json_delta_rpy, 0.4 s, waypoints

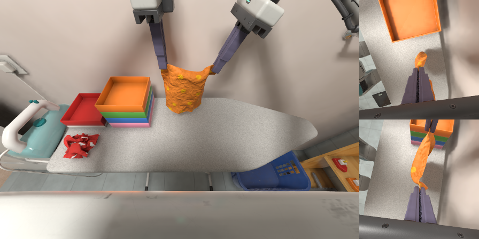R 491 -115 1129, -1 34 -94, 100 2 -1, 2. L 492 51 1141, 0 -5 -100, 100 -9 0, 2. Base. Head 0 55. Camera 142 0 1342, 57 0 -82, 0 -100 0

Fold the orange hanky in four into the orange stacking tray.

{"right": {"position": {"x": 3.8, "y": -1.2, "z": 3.7}, "rotation": {"roll": -2.2, "pitch": -0.9, "yaw": -1.0}}, "left": {"position": {"x": 2.0, "y": 1.4, "z": -7.6}, "rotation": {"roll": -0.8, "pitch": 0.1, "yaw": 4.9}, "grip": 0.00}, "base": {"forward": 0.2, "left": -0.1, "turn_left": 0.0}, "head": {"pan": -0.1, "tilt": -0.1}}
